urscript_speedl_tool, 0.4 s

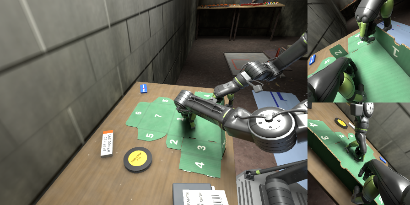R 281 506 668, -8 99 6, -99 -9 7, 19, tips 17 18 106, 18 61 108, 6 44 74, -10 40 66, -21 39 60. L 156 558 624, 15 99 -6, -18 -4 -98, 27, tips 17 -17 107, 17 -75 107, 6 -44 74, -10 -40 66, -21 -39 59. Base. Camera 1356, -4 56 83, 100 6 0

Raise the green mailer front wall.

speedl(in_tool([-0.013, -0.020, 0.002, 0.21, -0.10, 0.17]), a=5) # right
rq_move(215) # right
set_thumb([0.000, 0.000, 0.000]) # right
set_index([0.000, -0.015, 0.000]) # right
set_middle([0.000, 0.000, 0.000]) # right
set_ring([0.000, 0.000, 0.000]) # right
set_little([0.000, 0.000, 0.000]) # right
speedl(in_tool([-0.001, 0.000, 0.000, 0.00, 0.00, 0.00]), a=5) # left
rq_move(162) # left
set_thumb([0.000, -0.003, -0.002]) # left
set_index([0.000, 0.000, 0.000]) # left
set_middle([0.000, 0.000, 0.000]) # left
set_ring([0.000, 0.000, 0.000]) # left
set_little([0.000, 0.000, 0.000]) # left
set_base([0.000, 0.000, 0.000])
